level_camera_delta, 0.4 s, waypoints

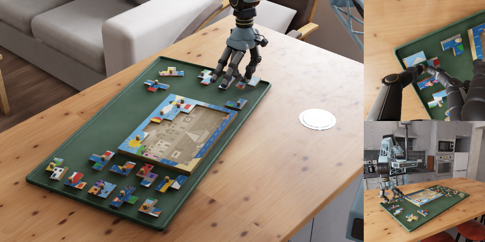R 190 1097 1804, 2 99 -15, -80 -7 -60, 8, tips 0 -16 176, 30 117 163, 0 16 178, -30 115 165. Base. Camera 1160, -1 58 81, 100 3 0

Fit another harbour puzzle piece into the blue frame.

R473486473499548500492t500502500i500499500m500497499r500506495 B500500500
